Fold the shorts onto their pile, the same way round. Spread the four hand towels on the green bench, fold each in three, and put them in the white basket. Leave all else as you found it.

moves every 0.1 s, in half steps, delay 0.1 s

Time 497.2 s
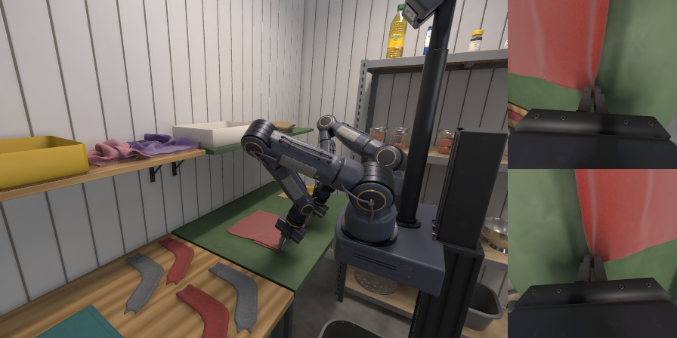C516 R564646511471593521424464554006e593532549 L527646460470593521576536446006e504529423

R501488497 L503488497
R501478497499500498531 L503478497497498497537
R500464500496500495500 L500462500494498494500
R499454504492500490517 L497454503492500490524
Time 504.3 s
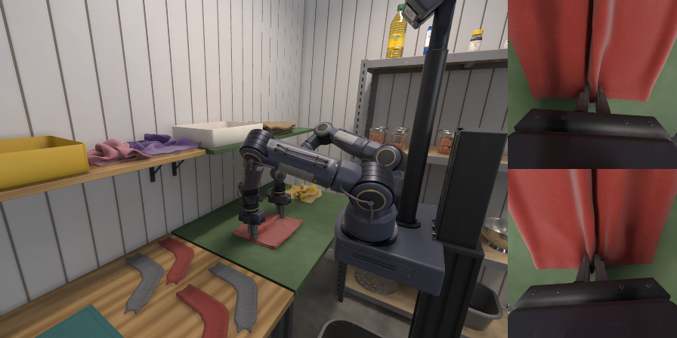C516 R535648531508599494418510556008e590541550 L500648481509599495582490443011e503537427

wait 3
R504494501503500503500 L503496497502500506500
R503482501507502508500 L503482497506500511500
R501464502511502515500 L501464497510500518500
R499448503516500522500 L498448501514500523500
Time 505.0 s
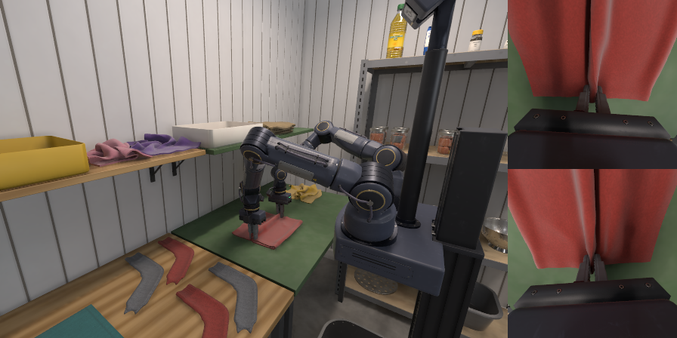C516 R535647532506600496418507557007e590538550 L500647481505600496582493443010e504534427

R496438501517500524500 L496438501517500524500
R497440503517500524500 L494440502517502524500
R493440504517500524500 L491440505517502526500
R490440508517500524500 L490442508517500524500
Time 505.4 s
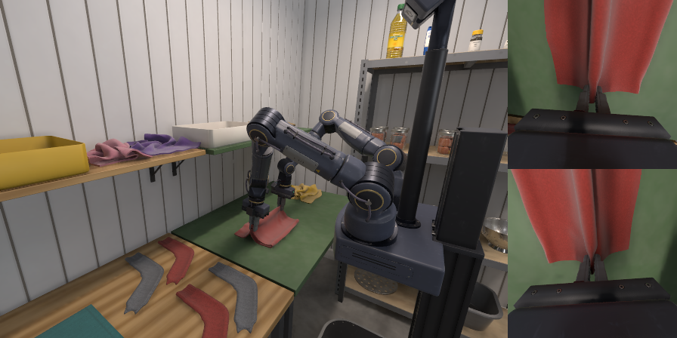C516 R534635532490599508419487557007e595524546 L499635481489599508581513443010e510519424

R487440511519500525500e520448477 L486440509517500524500
R485444511519500525500e518454477 L484442510517500526500e537452498
R486444509517500526500 L487444511517500526500
R488444508517500524500 L490446508517500524500
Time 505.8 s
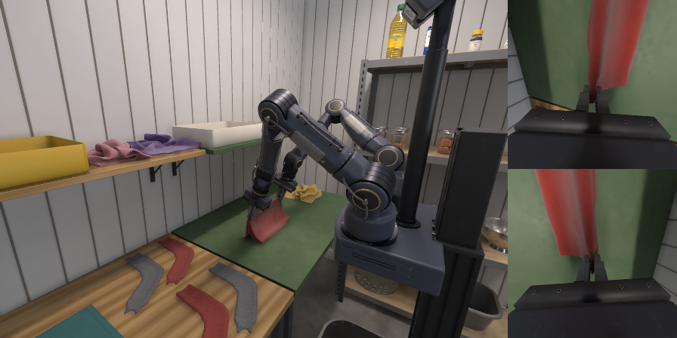C516 R531622535470593521424464553007e600509540 L496622484469593521576537446010e520504424

R494458506515500520500 L493458504513500519500
R495470504511500515500 L494470502510500516500
R498486501 L498486501507500508500
R500494500503500503500
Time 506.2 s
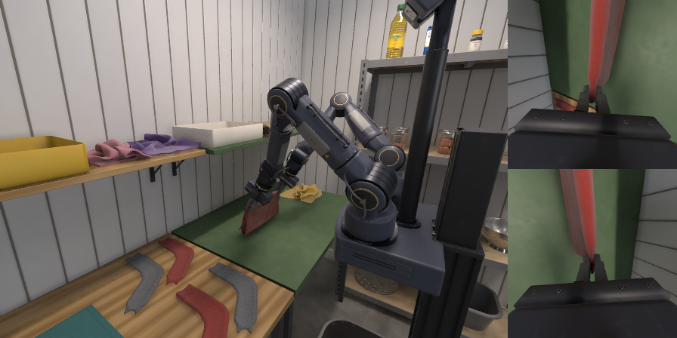C516 R530615536459587528429450550007e602505537 L494615485459587528571550450010e524500423

R502498499
hold
hold
hold
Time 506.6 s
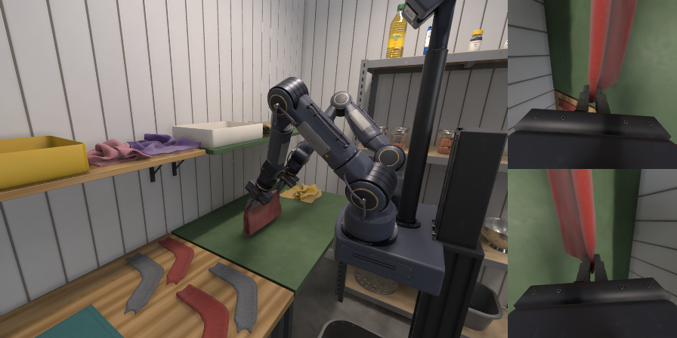C516 R529614536458586529429449549007e603505537 L494614485458586530570551451010e524500422

R508504493 L507502496
R515508489501502502500 L516508490
R525514481 L526514483
R532518476501500502500 L532518476500498500500
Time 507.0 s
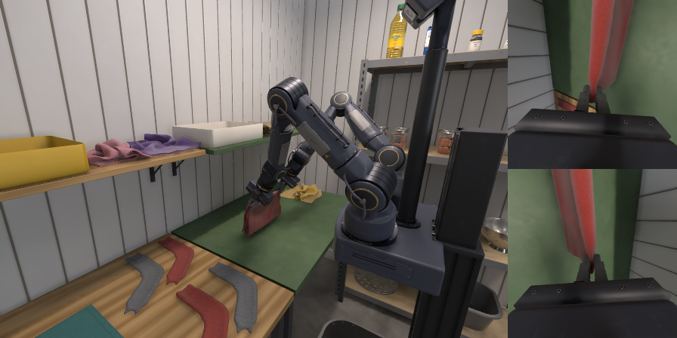C516 R531615535458586530430449549007e602505537 L495615484458586530570551451010e523500422

R535522473 L535520473
R536522475498500501500 L536522475498500501500
R538522475497500499500 L538522475497500499500
R538520475 L536520475497500497500
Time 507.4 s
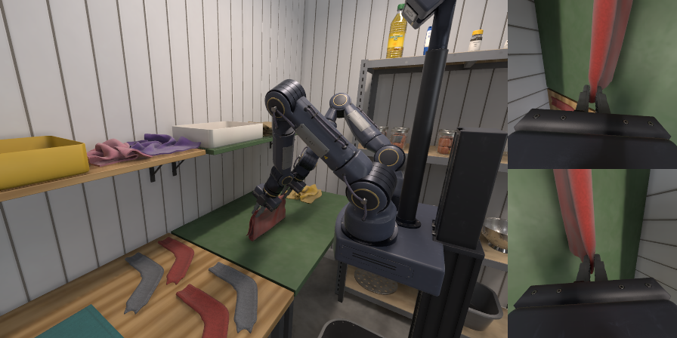C516 R537619530458586529430449550007e602507539 L502619479458586529570551451010e521502422

R535520473499500496500 L538520475
R536522475 L535522473499500496500
R536524475499500496500 L535526473
R534526476 L534526476499500498500
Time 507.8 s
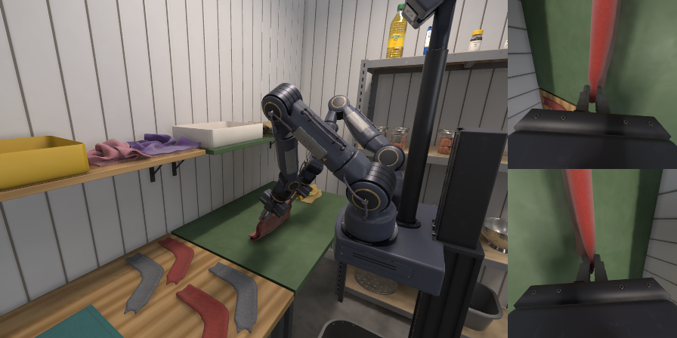C516 R546625524460587528429451550007e600510541 L510624474460587527572549450010e518506422

R532528476497500499500 L535528478497500499500
R533530478497500499500 L532530476497500497500
R533530478 L530532477
R531532479499500496500 L530532477499500496500
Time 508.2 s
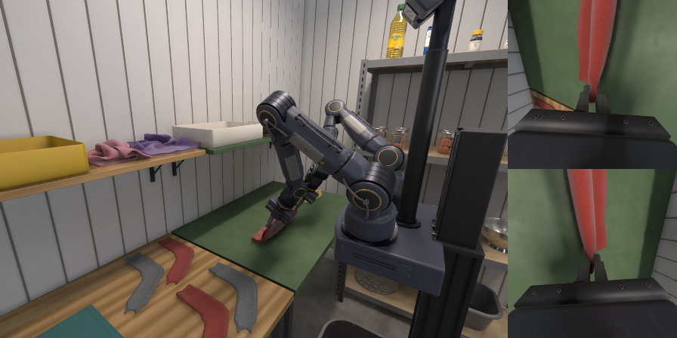C516 R551630520461588527428453551007e598514543 L516630470461588526572547450010e515510424

R529534480 L529532480
R527534480499500498500 L529534480497500499500e482540523
R527536480499500498500 L530536482497500499500e483544525
R526534483 L526536483e480544517
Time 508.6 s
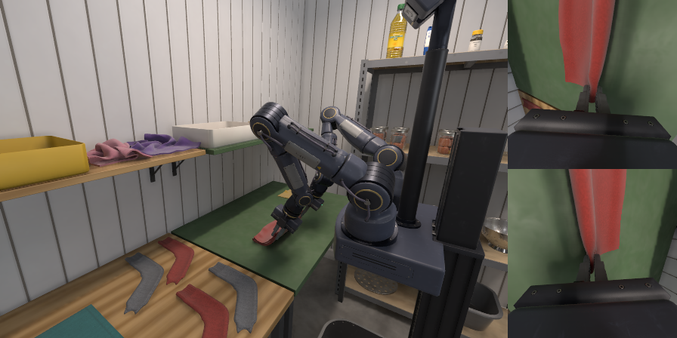C516 R557637516462589526427454551007e594523546 L522637465462589526573545449010e511518427

R522530484497500499500 L520532485499500498500e485540511
R515522489497500499500 L515522489
R509512495 L508510493
hold
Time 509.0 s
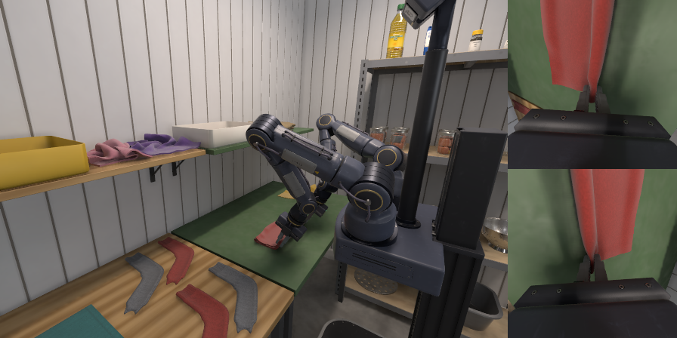C516 R562644513463590525427456552007e591531548 L526644463463590525574544449010e508527430

hold
hold
R493482504 L495482504
R485460511 L486462509
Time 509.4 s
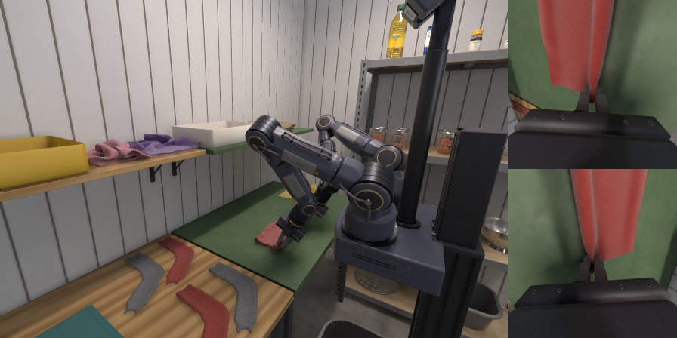C516 R561643513464590525427456552007e592530547 L526643463464590525574544449010e508526429

R477434514502500499500 L477436514
R473418515503500501500 L473420515501500502500
R473412515 L473412515
R473408515 L473408515
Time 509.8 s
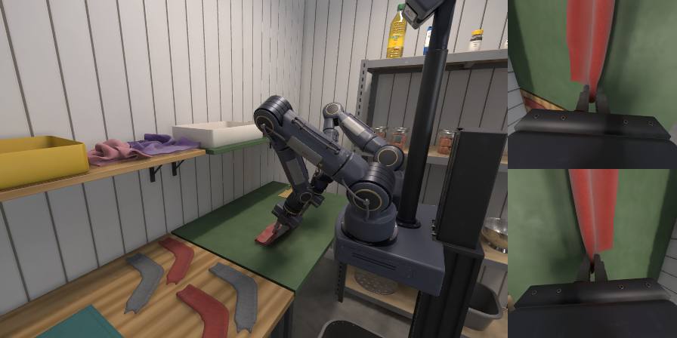C516 R557630516463589526427455551007e597517543 L521630466463589525573545449010e514513425

R475408513 L475408513
R476408510 L476408510
R482406504 L483406506
R487404500 L486404503500502500500
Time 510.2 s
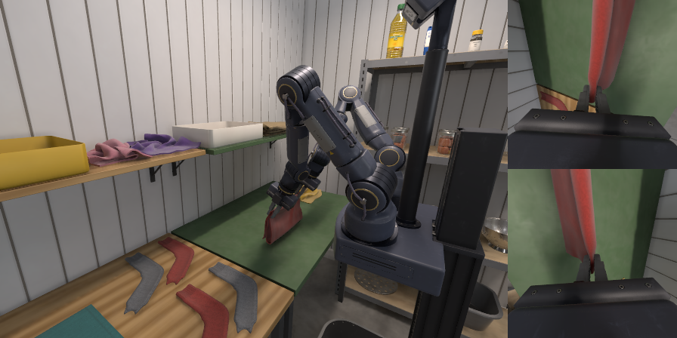C516 R551608519463589526427455551007e613495532 L516608468463589525573545449010e533490411

R494404494 L491404497
R494404494 L494404494
R493402492501500502500 L494402489501500502500
R495406491 L494404489
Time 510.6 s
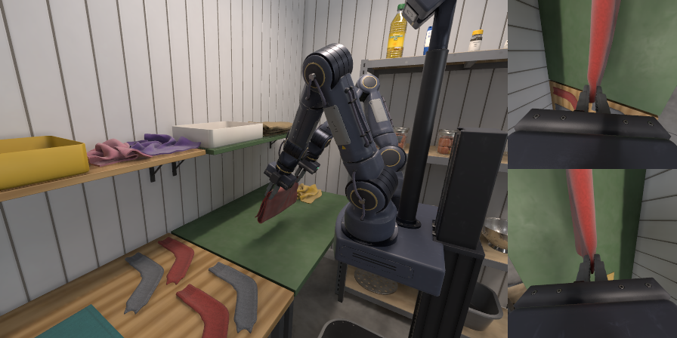C516 R549591518463589526427455551007e624487526 L514591468463589526573545448010e543484400

R494404489 L492404490
R492404490 L492406490500500500500
R492404488502502499500 L492406488
R492406488503502501500 L490406489
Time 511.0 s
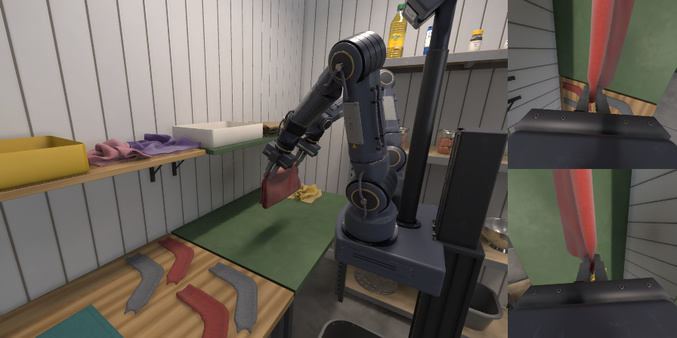C516 R548570516462589526427454551007e636483520 L512571466462589526573546449010e554480387

R489406487503500503500 L488404489503500503500
R488404489504500505500 L486404490504502507500
R485404488505500509500 L485404486505502509500
R481404487508500510500 L480404486505500509500
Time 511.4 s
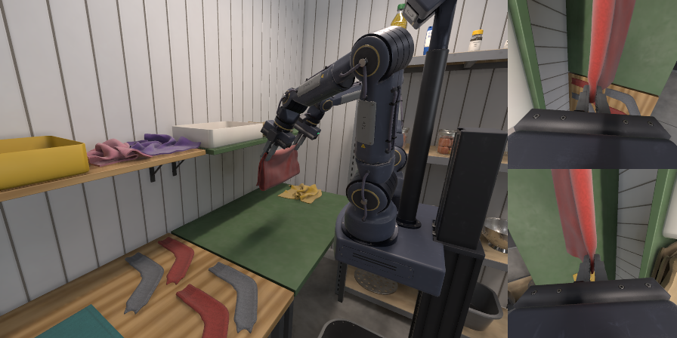C516 R545548513460587529429451550007e642481515 L509549463459587529570550449010e565480377

R477404487508500510500 L477404487508498510500
R474404486508500510500 L475404487508500512500
R472404486508500512500 L472404486508500512500
R471406489509500514500 L472406486508500512500
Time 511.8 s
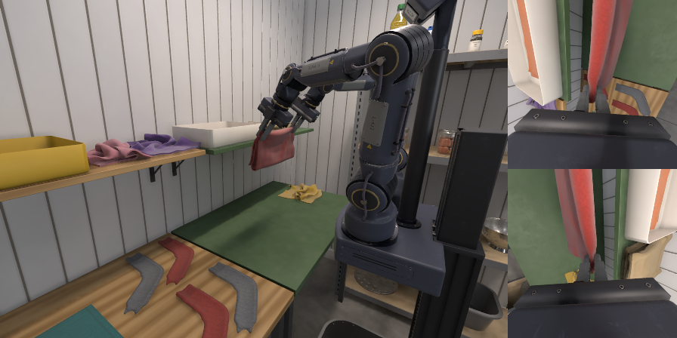C516 R540531511455583532432444548007e642480514 L504531461454583533567556452010e570480374

R468406492509502514500 L469406489508500512500
R465408495511502513500e465502508 L465408495508500512500
R458412500511500513500e456504508 L456412502508500512500
R451414506509500514500 L449414507509500514500
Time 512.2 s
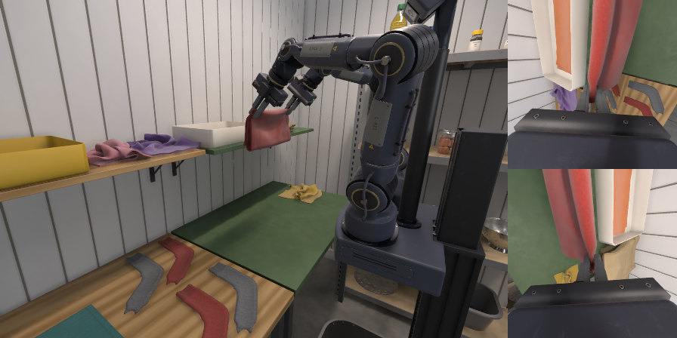C516 R531510509447575538438434544007e634481515 L496510459447576538562565456010e570480374

R445420512508500512500 L445420512508500512500
R439428520508500512500 L441426520508500512500
R431440532509500514500 L432438529509500514500
R427454539511500513500 L427454539509498514500
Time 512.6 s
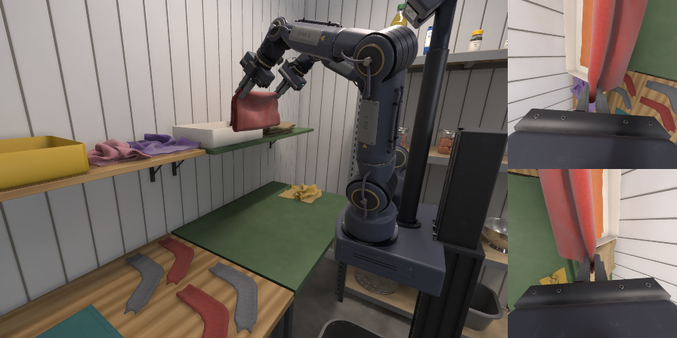C516 R520496512442570541443429541007e624482515 L485496462442570542557572459010e565480378

R423472547511500513500 L423474547508498512500
R423490553508500512500 L423490553508500510500
R422500558506500511500 L424500555508500510500
R424504557505500509500 L424504555505500509500
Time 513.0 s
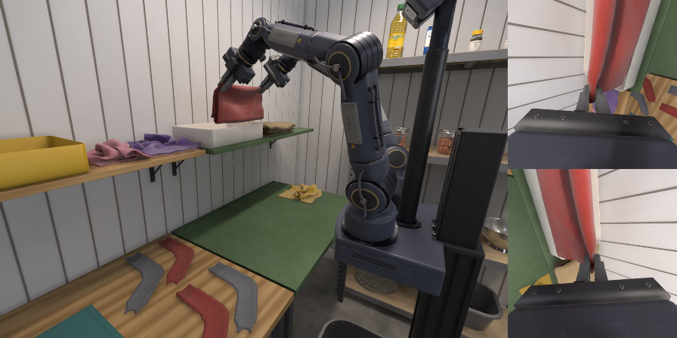C516 R503492523437563545449422536007e612485515 L468492473437563545551578464010e553480387

R426504555507500508500 L426506555505500509500
R426508555507500508500 L426508555505500509500
R426514555505500509500e431544502 L426514555507500508500
R427520554505500509500 L427520554507500508500
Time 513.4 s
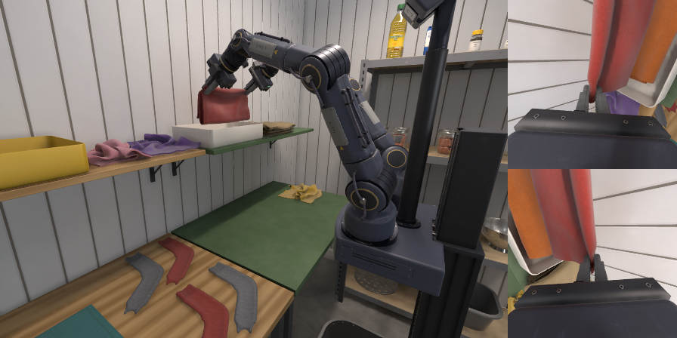C516 R487494534434558547452419534007e599491514 L451494484434558547547581466010e541484399

R431534551505500509500 L433534550504500507500
R437544545507500508500 L439544546504500507500
R456544534 L456542532504500507500
R474536522504500505500 L473536520
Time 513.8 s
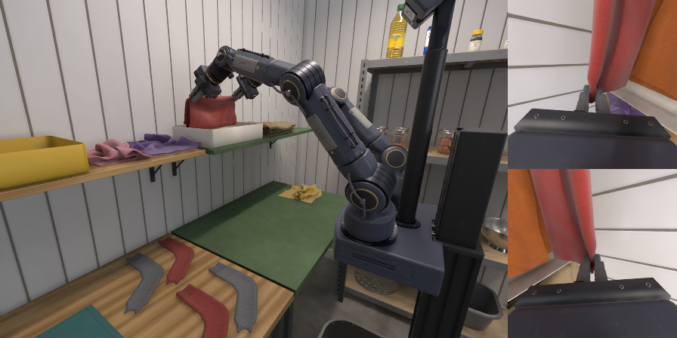C516 R473502545431554549456416531007e586501514 L437502494431554549544584469010e531491410

R491518510 L492518509
L501506502
hold
hold
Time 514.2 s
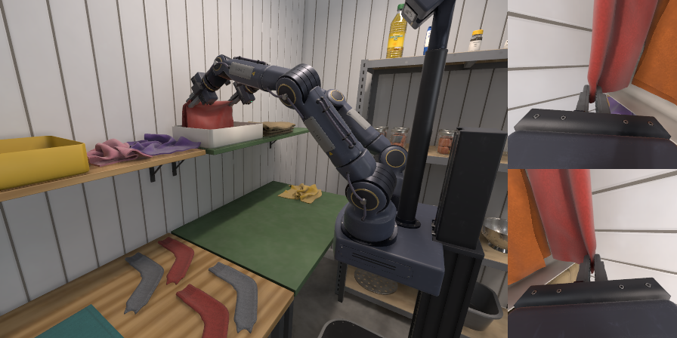C516 R470506546431552550457415530007e584503516 L435506496431552549543585470010e529493412

hold
hold
R504498501501500502500 L504496501
R506498500
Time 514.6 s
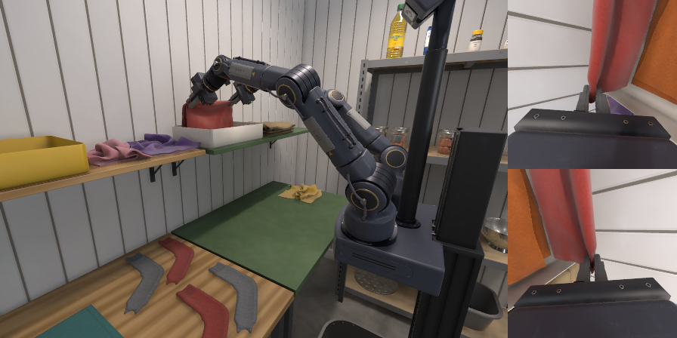C516 R470506546431552550457415530007e584503516 L434506496431552549543585470010e529493412

hold
L504498501
hold
hold
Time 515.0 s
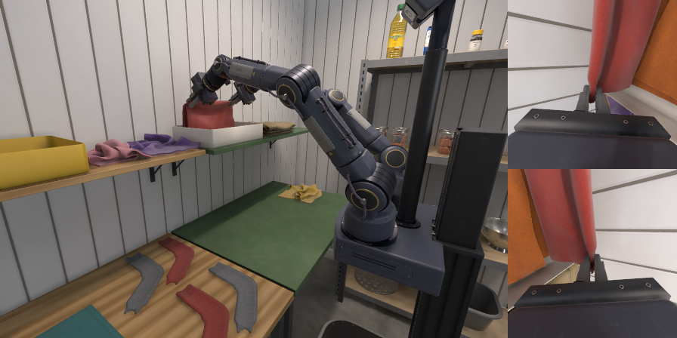C516 R470505547430552550458414530007e585503516 L435506497431552549543585470010e529493413

hold
hold
hold
hold
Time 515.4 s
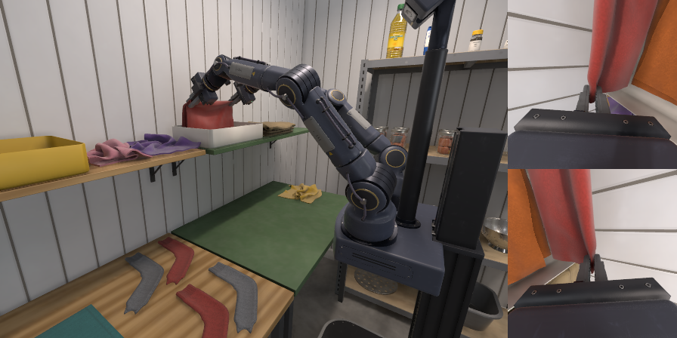C516 R470506547430552550458414530007e585503516 L435506497431552549543585470010e529493413

hold
R500504500 L501504502
R497512503500500500500 L499510503
R497522503499500498500 L499522503
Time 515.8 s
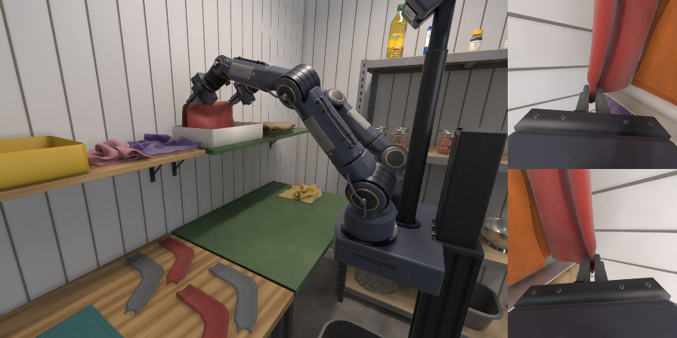C516 R470507547431552550458415530007e584503516 L434507497431552549543585470010e528493413

R501528502497500497500 L502528499499498498500
R513526494497500497500 L512526492497500497500
R523520488496500495500 L521520487496500495500
R530510482496500495500 L530512482496500493500
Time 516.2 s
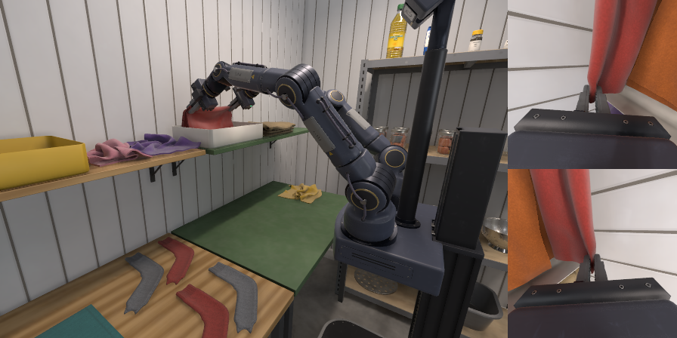C516 R471512546432555548455417532007e586503518 L436512496432555548545584468010e529493411

R533506478494500494500 L533506478493500492500
R533506478493500492500 L533504478493500492500
R533508480492500490500 L533508480493500492500
R531512479492500490500 L531510479492500490500
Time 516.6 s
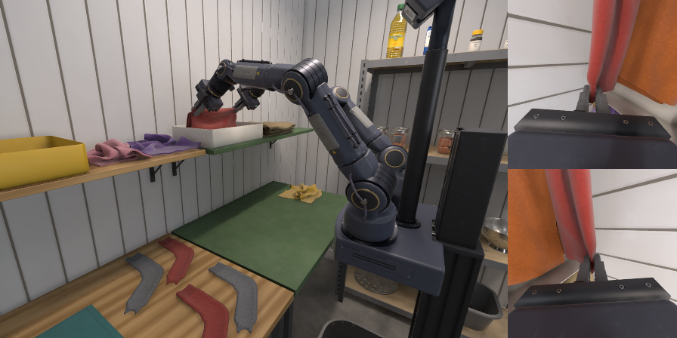C516 R476514542435560546451420535007e590500519 L441514492434560546549580465010e532490408

R531512479492500488500e504500507 L531512479491500486500
R531516479491500486500 L531516479491500486500
R530518482491500486500 L530518482491500486500
R530520482489500485500 L530522482489500485500
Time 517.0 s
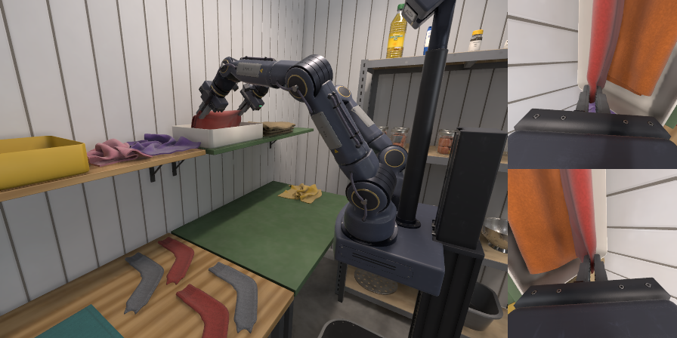C516 R482517538440568542444427539007e592499520 L447517488440568542556573461010e534489405

R530524482488500483500 L530522482488500483500
R526528483488500483500 L526524483488500483500
R524528483488500483500 L524528483488500483500
R523530486488500483500 L522530484489500485500
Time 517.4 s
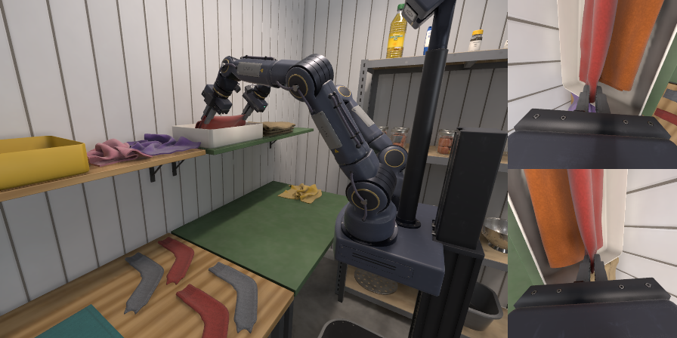C516 R487523534449578536437437545007e593499521 L452522484449578536564563455010e534489405

R521530489489500485500 L521530487489500485500
R521532489489500485500 L520532489489500485500
R520532489489500485500 L518532490489500485500
R514526491492500488500 L514526491492500488500
